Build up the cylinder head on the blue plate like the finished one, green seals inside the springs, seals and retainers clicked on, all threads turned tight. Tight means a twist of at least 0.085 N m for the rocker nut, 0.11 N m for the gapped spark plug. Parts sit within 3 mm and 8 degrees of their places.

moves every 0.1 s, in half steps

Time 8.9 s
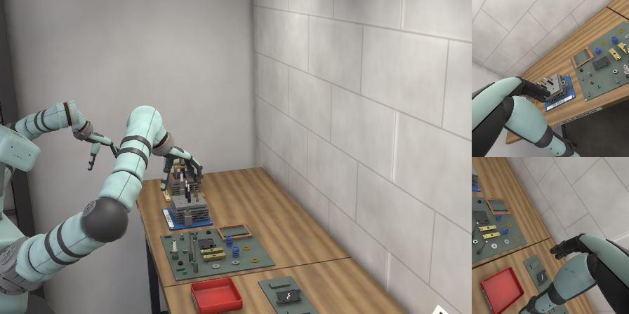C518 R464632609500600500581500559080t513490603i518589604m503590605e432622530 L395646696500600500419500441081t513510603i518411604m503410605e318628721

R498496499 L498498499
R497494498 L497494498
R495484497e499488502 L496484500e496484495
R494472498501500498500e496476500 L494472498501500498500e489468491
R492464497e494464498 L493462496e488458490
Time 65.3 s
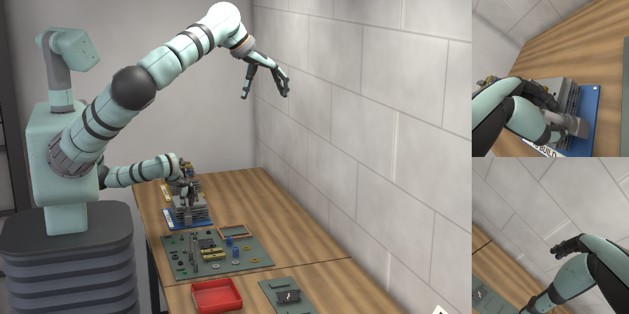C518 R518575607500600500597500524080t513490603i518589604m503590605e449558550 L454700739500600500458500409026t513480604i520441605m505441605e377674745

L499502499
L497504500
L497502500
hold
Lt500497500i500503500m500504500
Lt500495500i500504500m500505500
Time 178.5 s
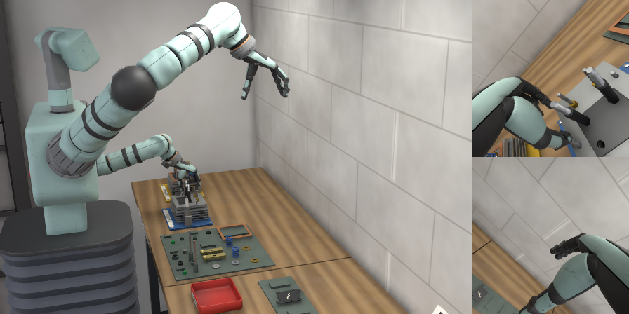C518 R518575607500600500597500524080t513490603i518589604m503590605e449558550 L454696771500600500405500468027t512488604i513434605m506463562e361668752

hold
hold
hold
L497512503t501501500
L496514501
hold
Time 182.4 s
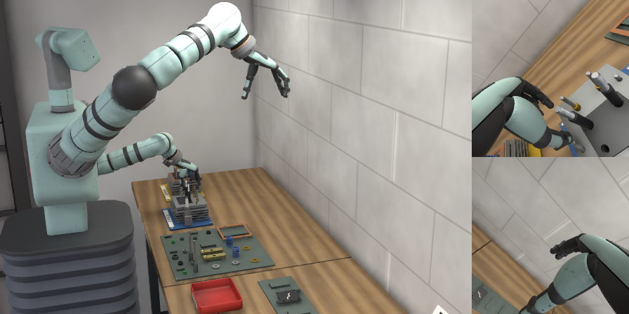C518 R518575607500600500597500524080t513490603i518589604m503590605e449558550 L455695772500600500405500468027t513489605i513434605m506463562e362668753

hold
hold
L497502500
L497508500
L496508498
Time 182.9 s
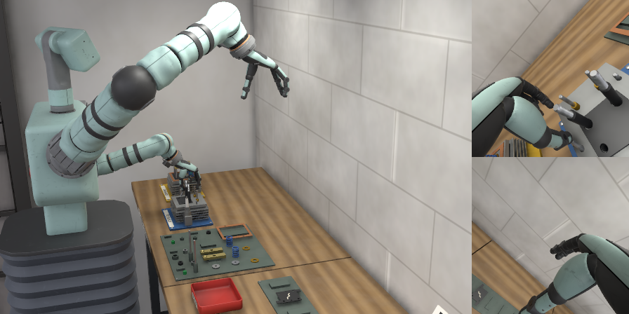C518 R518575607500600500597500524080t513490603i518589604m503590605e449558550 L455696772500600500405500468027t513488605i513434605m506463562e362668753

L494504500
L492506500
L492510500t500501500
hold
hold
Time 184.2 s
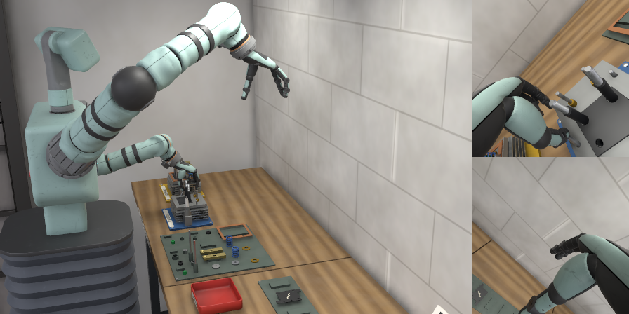C518 R518575607500600500597500524080t513490603i518589604m503590605e449558550 L454697771500600500405500468023t513484603i513434605m506463562e361668752

hold
Lt500513502
L492514500e493510487
L490518501t499514501e492510486
Lt499515501e490506487
L490518501t499517500
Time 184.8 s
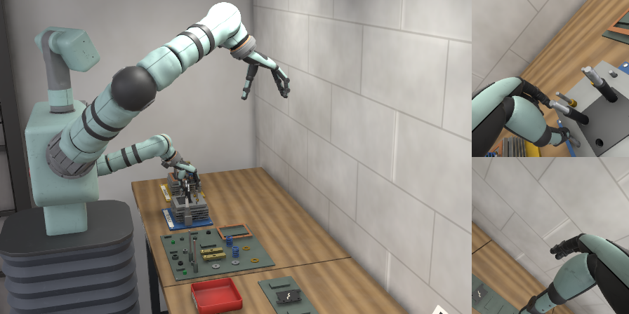C518 R518575606500600500597500524080t513490603i518589604m503590605e449558550 L454697771500600500405500468022t513483604i513434605m506463562e361668752

Lt499518500
Lt499519500
Lt499520500
L493516501t498521499
L496512501
L496508501t498522499
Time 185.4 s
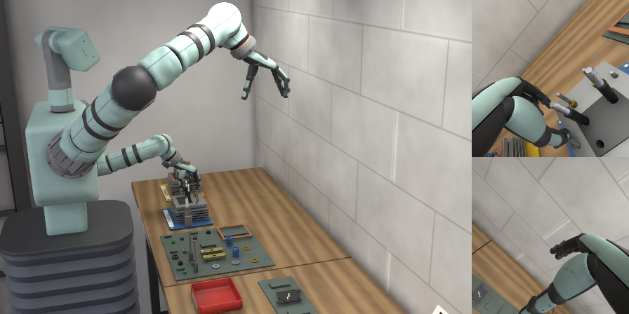C518 R518575606500600500597500524080t513490603i518589604m503590605e449558550 L454697771500600500405500468024t513485604i513434605m506463562e361668752

L497504500
L497502500t498520499
L496500498
L499490499t500503499
L499480499t501498500i500503500
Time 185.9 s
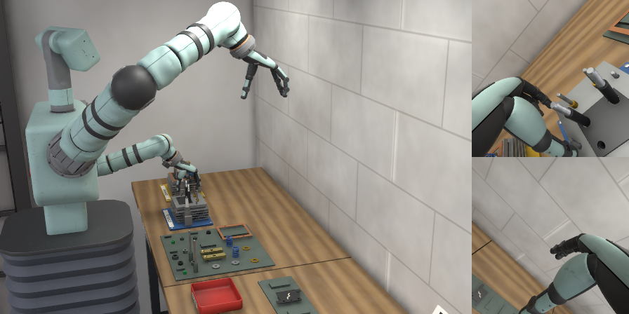C518 R518575607500600500597500524080t513490603i518589604m503590605e449558550 L455696771500600500405500468043t511504604i513434605m506463562e362668752

L490484495t501490501i500508500
L479492492t501486501i500510500
L471496492t501487500i500505500
L469498491t500489500i500504500
L471498492t500490500
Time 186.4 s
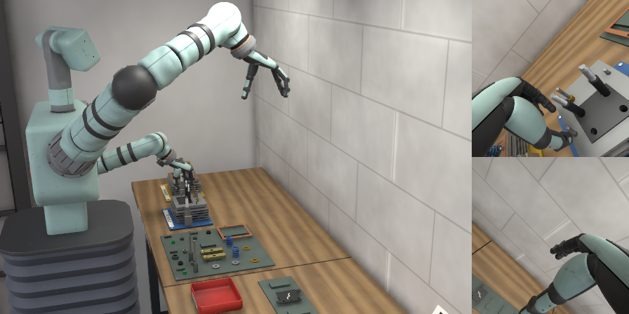C518 R518575607500600500597500524080t513490603i518589604m503590605e449558550 L449694770500600500405500468023t513488604i513442605m506463562e356667751

L475498494t500490500
L485498495t500498499i500504499
Lt501490498i502512497m500500498
Lt500497500i500500501m499500500
Lt500494499i500504499
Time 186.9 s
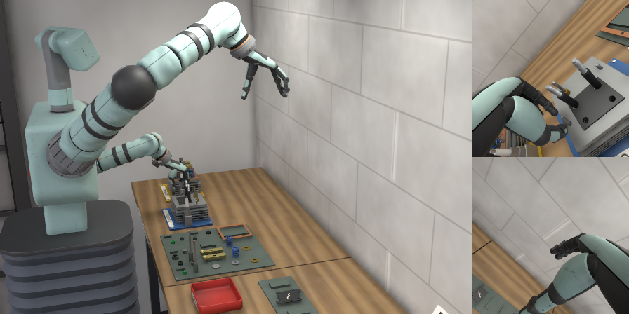C518 R518575607500600500597500524080t513490603i518589604m503590605e449558550 L446695769500600500405500468007t513477604i514451604m505463561e353667751

L500496500t500491498i500506498m500500499
L508496503t500496499i500503499m500500499
L518498505t500507501i500490501m501500500
L524498505t500516502i499481502m500500501
L527498508t500515502i499483502
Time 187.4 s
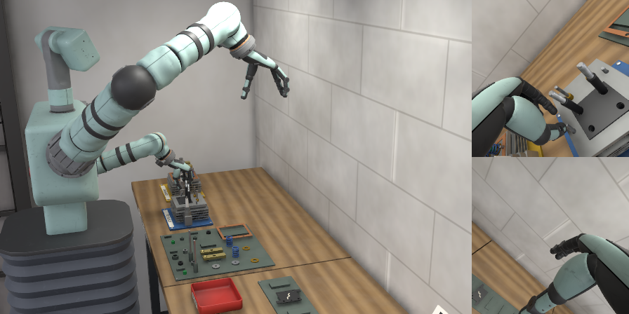C518 R518575607500600500597500524080t513490603i518589604m503590605e449558550 L450695770500600500405500468013t513479604i513444605m506463561e357667752

L527498508m500500501
L522498506i500496500
L511496503
hold
hold
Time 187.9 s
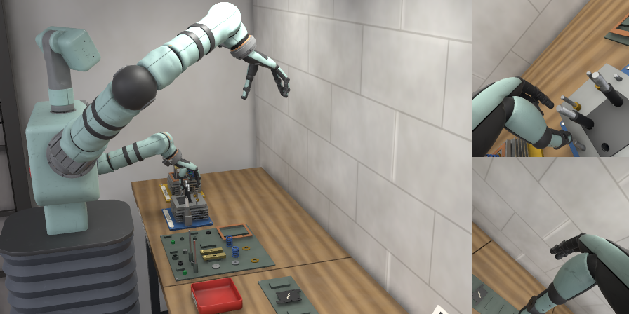C518 R518575607500600500597500524080t513490603i518589604m503590605e449558550 L455695772500600500405500468027t513488605i513434605m505463562e362667753

hold
hold
hold
hold
hold
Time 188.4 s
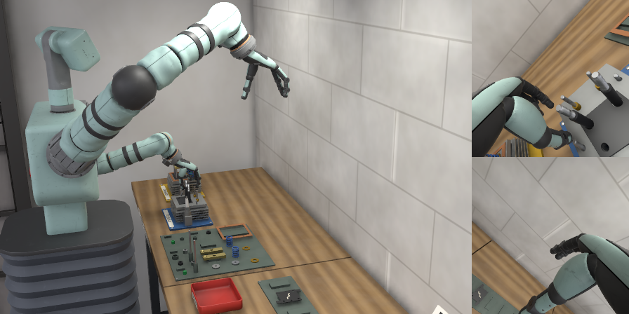C518 R518575607500600500597500524080t513490603i518589604m503590605e449558550 L455695772500600500405500468027t513488605i513434605m505463562e362667753

L497502497e502506493
L496508498e500508492
L494508500e499506496
L496508501e497504497
L496510501e499502496
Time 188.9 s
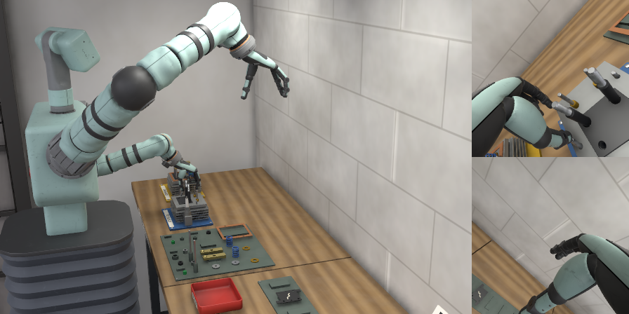C518 R518575607500600500597500524080t513490603i518589604m503590605e449558550 L454696772500600500405500468027t513488605i513434605m505463562e362668752

L494512500
L493516501
L494520503t500501500
hold
L496520504t499503500
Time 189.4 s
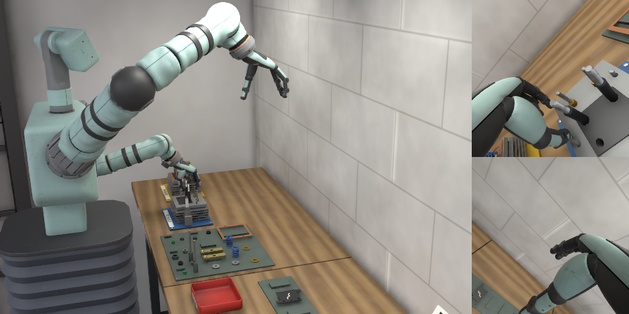C518 R518575606500600500597500524080t513490603i518589604m503590605e449558550 L454697771500600500405500468024t513485604i513434605m505463562e362668752

Lt499504500
Lt499505501
Lt499506501
L496520504
L496522504t498507502
hold
Lt498508502
Lt498508501
Lt498509501
Lt497510501
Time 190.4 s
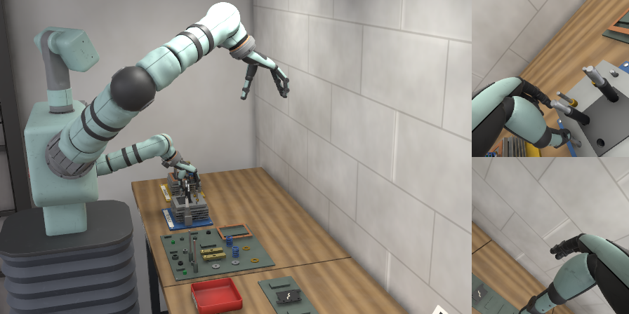C518 R518575606500600500597500524080t513490603i518589604m503590605e449558550 L454697772499600500405499468024t514485604i513434605m505463562e362668752

L493524504
L490524504t497510501
Lt497511500
Lt497513500
Lt496513500
Lt496514500
L491524503
Lt495515500
Lt495516500
hold
Lt495517500
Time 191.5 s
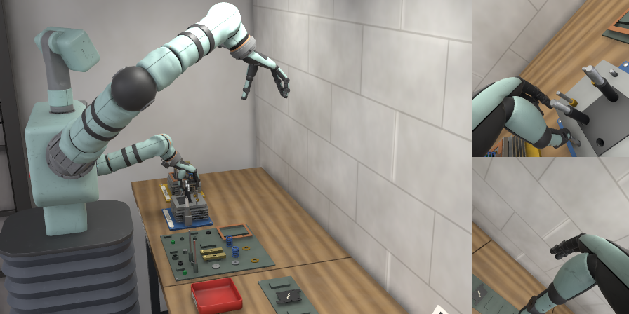C518 R518575606500600500597500524080t513490603i518589604m503590605e449558550 L454697771500600500405499468024t513485604i513434605m505463562e361668752

L490524504
L489524503t495518500
Lt495519500
hold
Lt495520499
Lt495521499
Lt495521498
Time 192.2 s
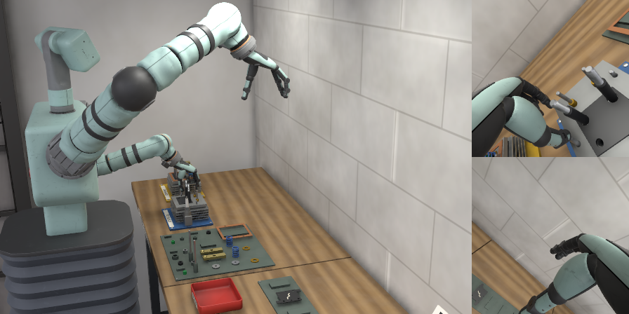C518 R518575606500600500597500524080t513490603i518589604m503590605e449558550 L454697771500600500405499468025t513486605i513434605m505463562e361668752

L487524504
hold
Lt501497500
Lt504486501
Lt504485501
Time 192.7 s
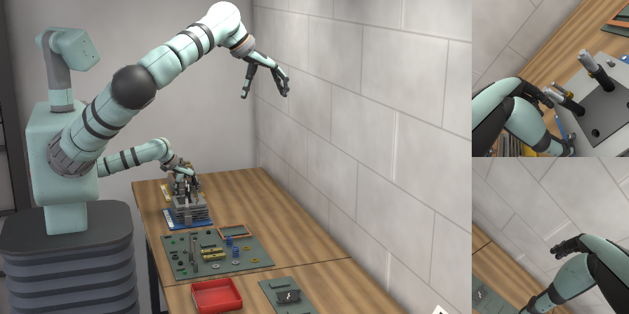C518 R518575608500600500597500524080t513490603i518589604m503590605e449558550 L452700772500600500405500468035t511497604i513434605m505463562e359669751

L500494494t503489500
Lt502492500
Lt503493500
Lt503493500
Lt504493500
